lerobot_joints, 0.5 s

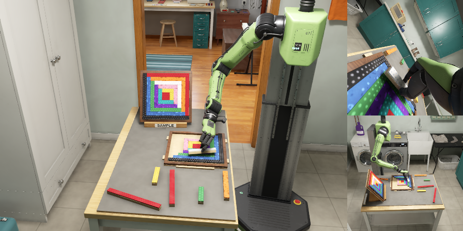R joints -23 37 96 -13 10, 426 -395 69, 42 -33 -84, 89 32 32, 8, tips 15 30 124, 16 61 125, 7 45 63, -10 42 56. Torso joints 876. Base. Camera 1727 -209 946, -86 -22 -47, -25 97 0
{"j1.pos": -23.2, "j2.pos": 37.4, "j3.pos": 96.1, "j4.pos": -13.4, "j5.pos": 10.1, "grip.pos": 8, "thumb_x.pos": 15.1, "thumb_y.pos": 30.0, "thumb_z.pos": 124.3, "index_x.pos": 15.7, "index_y.pos": 61.0, "index_z.pos": 125.4, "middle_x.pos": 6.9, "middle_y.pos": 45.2, "middle_z.pos": 63.1, "ring_x.pos": -9.9, "ring_y.pos": 42.4, "ring_z.pos": 55.8, "t1.pos": 876.0, "forward.pos": 0.0, "left.pos": 0.0, "turn_left.pos": 0.0}

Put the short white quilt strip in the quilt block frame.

{"j1.pos": -23.1, "j2.pos": 37.4, "j3.pos": 96.2, "j4.pos": -13.4, "j5.pos": 10.1, "grip.pos": 0, "thumb_x.pos": 17.0, "thumb_y.pos": 48.5, "thumb_z.pos": 118.5, "index_x.pos": 18.2, "index_y.pos": 44.0, "index_z.pos": 118.9, "middle_x.pos": 6.8, "middle_y.pos": 44.7, "middle_z.pos": 63.4, "ring_x.pos": -9.9, "ring_y.pos": 42.4, "ring_z.pos": 55.7, "t1.pos": 876.0, "forward.pos": -76.6, "left.pos": 7.1, "turn_left.pos": -10.9}
